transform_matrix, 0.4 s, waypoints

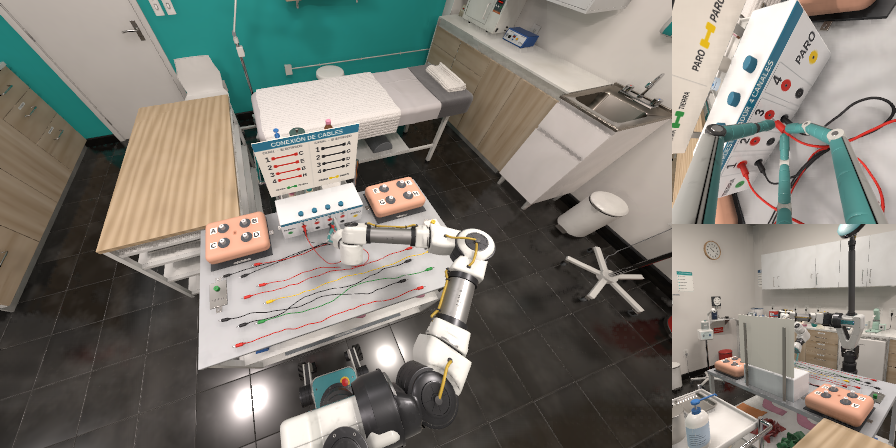R 686 -165 84, 77 1 -64, -64 -1 -77, 14, tips 0 -22 199, 8 5 200, -8 5 200. Base. Camera 152 -27 968, 53 -15 -84, -27 -96 0
matrix: 0.017 -0.643 0.766 0.686 -1.000 -0.011 0.013 -0.165 0.000 -0.766 -0.643 0.084; gripper: 0.014; thumb: 0.000 -0.022 0.199; index: 0.008 0.005 0.200; middle: -0.008 0.005 0.200
base: 0.000 0.000 0.000

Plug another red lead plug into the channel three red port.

matrix: -0.018 -0.637 0.770 0.696 -1.000 0.011 -0.015 -0.165 0.001 -0.771 -0.637 0.084; gripper: 0.000; thumb: 0.000 -0.023 0.199; index: -0.002 0.003 0.197; middle: 0.002 0.004 0.197
